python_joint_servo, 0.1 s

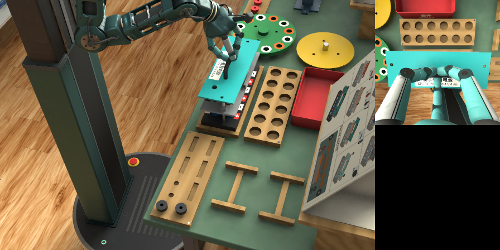R joints -13 -18 133 22 -67 134, 369 88 171, 32 -4 -95, -57 -80 -16, 8, tips 0 -9 148, 7 4 148, -16 10 152. Torso joints 803. Base. Camera 563 -1014 1114, -21 64 -74, 97 22 -8
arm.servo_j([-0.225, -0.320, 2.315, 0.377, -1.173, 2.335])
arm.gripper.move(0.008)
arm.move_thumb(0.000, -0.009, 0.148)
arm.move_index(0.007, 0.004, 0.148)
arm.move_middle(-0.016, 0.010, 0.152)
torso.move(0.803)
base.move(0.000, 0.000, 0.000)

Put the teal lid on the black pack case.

arm.servo_j([-0.212, -0.326, 2.304, 0.404, -1.161, 2.300])
arm.gripper.move(0.000)
arm.move_thumb(0.000, -0.005, 0.145)
arm.move_index(-0.003, -0.002, 0.141)
arm.move_middle(0.003, -0.002, 0.140)
